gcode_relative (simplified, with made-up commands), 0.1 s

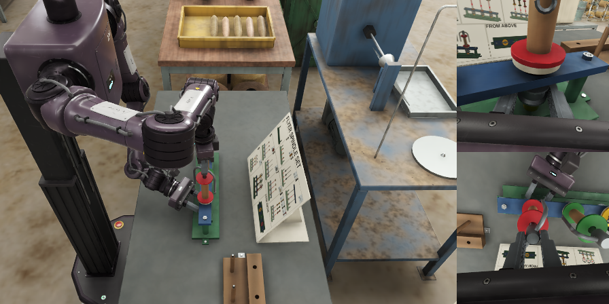R 383 -105 268, 0 0 -100, -16 99 0, 20. L 384 -104 56, 88 -40 -25, -42 -91 0, 38. Base. Camera 424 -877 1124, 3 70 -72, 100 -3 2

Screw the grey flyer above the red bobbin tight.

T1 G91 G1 X0.0 Y0.0 Z0.0 A0.0 B0.0 C-0.2 S29.7
T2 G91 G1 X0.0 Y0.0 Z0.0 A0.0 B0.0 C0.0 S0.0
